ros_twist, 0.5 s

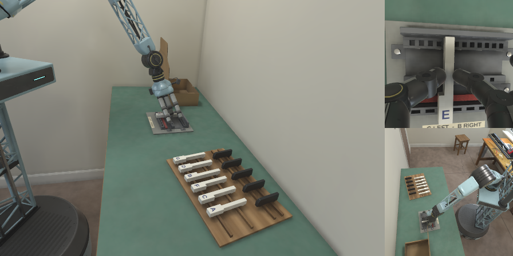R 609 477 51, 35 5 -93, 46 -88 13, 8, tips 0 -16 174, 30 94 176, 0 15 178, -30 106 171. Base. Camera 879 -593 555, -12 87 -47, 98 18 10

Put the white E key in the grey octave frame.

twist: {linear: {x: 0.020, y: -0.034, z: 0.079}, angular: {x: 0.01, y: -0.03, z: 0.03}}
gripper: {position: 0.016}
thumb: {thumb_x: 0.000, thumb_y: -0.012, thumb_z: 0.003}
index: {index_x: 0.000, index_y: 0.019, index_z: -0.011}
middle: {middle_x: 0.000, middle_y: 0.016, middle_z: 0.002}
ring: {ring_x: 0.000, ring_y: 0.009, ring_z: -0.008}
cmd_vel: {linear: {x: 0.000, y: 0.000}, angular: {z: 0.000}}
